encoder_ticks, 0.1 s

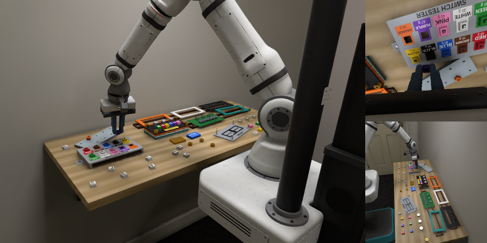R joints -27 34 108 -15 29 50, 561 224 69, 20 -4 -98, 18 98 0, 14. Torso joints 433. Camera -328 664 498, 71 -59 -37, -63 -78 3
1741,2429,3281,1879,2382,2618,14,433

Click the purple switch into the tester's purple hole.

1705,2399,3360,1861,2331,2614,0,433
